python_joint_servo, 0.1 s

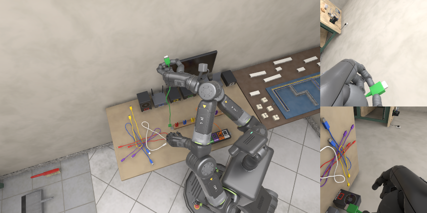R joints 120 7 -104 123 47 -98 49, 442 0 240, 63 -57 -53, 67 74 0, 29, tips 15 16 124, 15 77 125, 6 43 74, -10 40 66, -22 39 59. L joints 148 -7 -71 38 59 -79 130, 525 -77 787, 74 -66 -14, -66 -75 7, 8, tips 20 -30 107, 18 -61 109, 7 -45 63, -10 -43 56, -22 -42 51. Torso joints 249. Base. Camera 223 415 1461, 28 -39 -88, -85 -53 -4
right.servo_j([2.095, 0.127, -1.811, 2.148, 0.827, -1.704, 0.847])
right.gripper.move(0.029)
right.move_thumb(0.015, 0.016, 0.124)
right.move_index(0.015, 0.077, 0.125)
right.move_middle(0.006, 0.043, 0.074)
right.move_ring(-0.010, 0.040, 0.066)
right.move_little(-0.022, 0.039, 0.059)
left.servo_j([2.587, -0.120, -1.234, 0.667, 1.034, -1.371, 2.271])
left.gripper.move(0.008)
left.move_thumb(0.020, -0.030, 0.107)
left.move_index(0.018, -0.061, 0.109)
left.move_middle(0.007, -0.045, 0.063)
left.move_ring(-0.010, -0.043, 0.056)
left.move_little(-0.022, -0.042, 0.051)
torso.move(0.249)
base.move(0.000, 0.000, 0.000)

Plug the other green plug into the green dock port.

right.servo_j([2.092, 0.130, -1.816, 2.150, 0.821, -1.702, 0.849])
right.gripper.move(0.028)
right.move_thumb(0.015, 0.018, 0.124)
right.move_index(0.015, 0.076, 0.125)
right.move_middle(0.006, 0.043, 0.073)
right.move_little(-0.021, 0.039, 0.059)
left.gripper.move(0.000)
left.move_thumb(0.020, -0.041, 0.102)
left.move_index(0.021, -0.048, 0.101)
left.move_ring(-0.011, -0.042, 0.056)
